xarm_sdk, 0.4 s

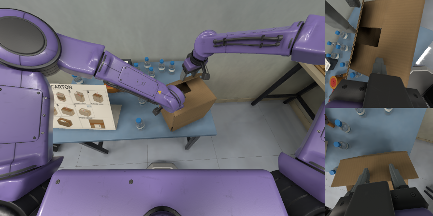R 572 -130 296, 23 12 -97, 47 -88 0, 56. L 459 -71 247, 55 -21 -81, -80 -42 -43, 0. Base. Head 0 60. Camera 115 0 756, 50 0 -87, 0 -100 0
right.set_servo_cartesian([572.1, -129.8, 296.3, 180.0, -15.0, 28.1])
right.set_gripper_position(506)
left.set_servo_cartesian([459.4, -71.1, 247.3, -152.1, -23.6, -74.0])
left.set_gripper_position(0)
base.move(0.0, 0.0, 0.0)
head.move(0.0, 60.1)

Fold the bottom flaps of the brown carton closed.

right.set_servo_cartesian([555.5, -138.9, 242.4, 179.8, -14.3, 28.7])
left.set_servo_cartesian([461.6, -69.3, 243.1, -152.1, -23.2, -73.8])
left.set_gripper_position(3)
